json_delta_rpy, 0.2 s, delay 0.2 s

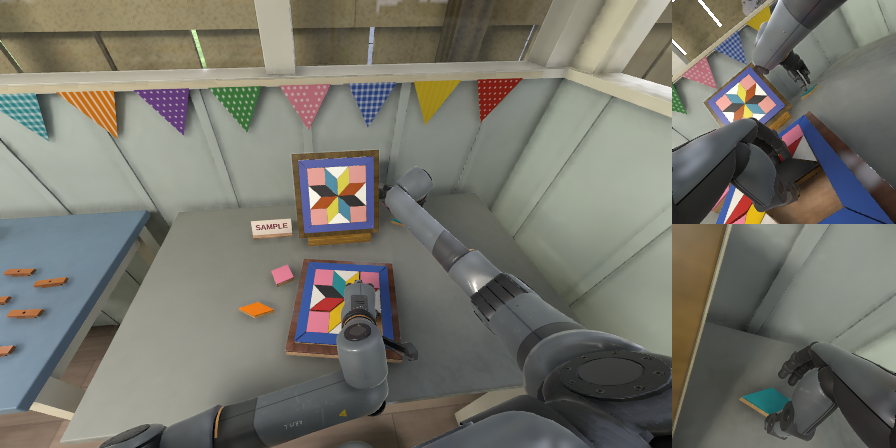R 679 -453 45, 0 0 -100, 69 -72 0, 52, tips 17 13 124, 27 81 125, 6 81 125, -13 40 66. L 404 -178 47, 29 -10 -95, -90 32 -31, 32, tips 17 -22 124, 26 -71 124, 6 -71 125, -13 -41 61. Base. Camera 129 -25 624, 69 -22 -69, -30 -95 0

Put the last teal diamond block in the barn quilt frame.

{"right": {"position": {"x": 0.3, "y": 0.4, "z": -10.1}, "grip": 0.29, "thumb": {"thumb_x": 0.0, "thumb_y": 7.1, "thumb_z": 0.0}, "index": {"index_x": -0.6, "index_y": -8.3, "index_z": -1.0}, "middle": {"middle_x": 0.0, "middle_y": -7.7, "middle_z": 0.0}}, "left": {"position": {"x": 2.7, "y": 0.0, "z": 1.2}, "grip": 0.35, "thumb": {"thumb_x": -0.3, "thumb_y": 3.6, "thumb_z": 0.4}, "index": {"index_x": 0.0, "index_y": -2.3, "index_z": 0.1}, "middle": {"middle_x": 0.0, "middle_y": -3.2, "middle_z": 0.5}}}
